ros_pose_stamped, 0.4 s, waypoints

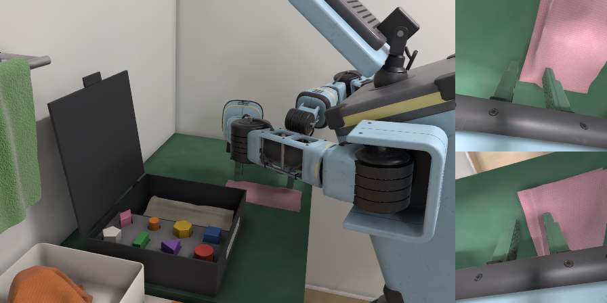R 372 -179 36, 1 0 -100, -30 95 0, 34. L 535 -126 36, 0 0 -100, -31 95 0, 34. Base. Camera -6 925 629, 45 -80 -40, -86 -51 6
right_pose: {position: {x: 0.3721, y: -0.1794, z: 0.0362}, orientation: {x: -0.153, y: 0.988, z: -0.001, w: 0.004}}
right_gripper: {position: 0.0339}
left_pose: {position: {x: 0.5348, y: -0.1263, z: 0.0364}, orientation: {x: -0.159, y: 0.987, z: 0.001, w: 0.001}}
left_gripper: {position: 0.0340}
base: {forward: 0.0000, left: 0.0000, turn_left: 0.000}

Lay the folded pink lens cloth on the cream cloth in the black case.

right_pose: {position: {x: 0.3721, y: -0.1792, z: 0.0134}, orientation: {x: -0.157, y: 0.988, z: 0.003, w: 0.004}}
left_pose: {position: {x: 0.5341, y: -0.1267, z: 0.0136}, orientation: {x: -0.159, y: 0.987, z: 0.001, w: 0.001}}
